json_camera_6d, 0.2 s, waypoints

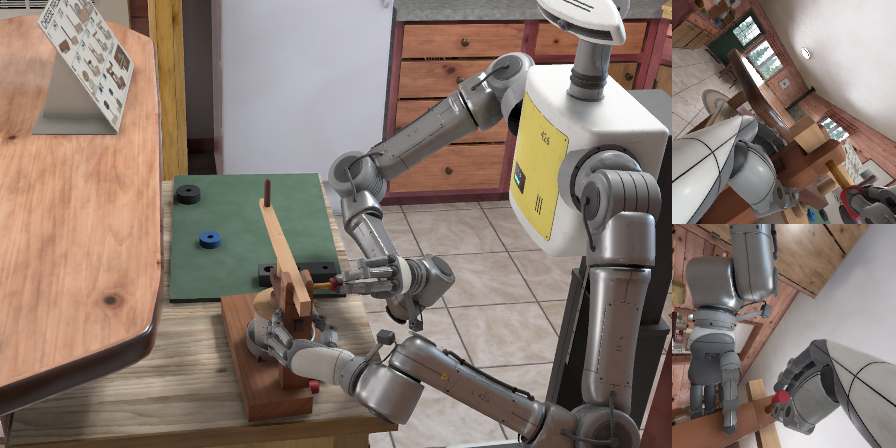R 9 106 1603, -96 7 -27, 25 -25 -94, 14, tips 16 34 133, 25 63 135, 6 66 135, -11 46 60. L -65 162 1614, -25 -52 82, 97 -8 24, 42, tips 14 -25 134, 27 -83 136, 7 -83 136, -11 -84 132. Base. Camera 1163, 5 -85 -52
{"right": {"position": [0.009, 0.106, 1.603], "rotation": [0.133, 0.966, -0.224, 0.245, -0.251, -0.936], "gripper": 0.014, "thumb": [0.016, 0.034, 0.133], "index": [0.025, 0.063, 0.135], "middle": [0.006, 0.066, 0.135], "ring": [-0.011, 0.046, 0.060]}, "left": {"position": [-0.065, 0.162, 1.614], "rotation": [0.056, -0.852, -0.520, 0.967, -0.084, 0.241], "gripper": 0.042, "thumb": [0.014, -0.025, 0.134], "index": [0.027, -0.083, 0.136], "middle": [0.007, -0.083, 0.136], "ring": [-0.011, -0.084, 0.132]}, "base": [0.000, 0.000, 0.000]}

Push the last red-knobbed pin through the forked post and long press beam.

{"right": {"position": [0.000, 0.107, 1.601], "rotation": [0.132, 0.966, -0.223, 0.244, -0.250, -0.937], "gripper": 0.000, "thumb": [0.012, 0.062, 0.122], "index": [0.023, 0.051, 0.131], "middle": [0.006, 0.050, 0.127], "ring": [-0.011, 0.045, 0.061]}, "left": {"position": [-0.062, 0.168, 1.618], "rotation": [0.042, -0.855, -0.518, 0.969, -0.090, 0.228], "gripper": 0.027, "thumb": [0.017, -0.056, 0.124], "index": [0.023, -0.059, 0.130], "middle": [0.006, -0.069, 0.132], "ring": [-0.011, -0.078, 0.131]}, "base": [0.000, 0.000, 0.000]}
